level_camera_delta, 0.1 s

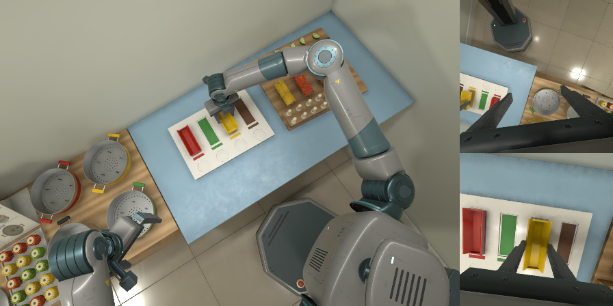R -90 1013 434, 0 100 0, 87 0 49, 57. L -289 700 -60, 0 100 0, -55 0 -84, 128. Base. Camera 1086, -7 96 26, 100 7 0

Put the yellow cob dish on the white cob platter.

R500504501500500500489 L500500500500500500500 B500500500
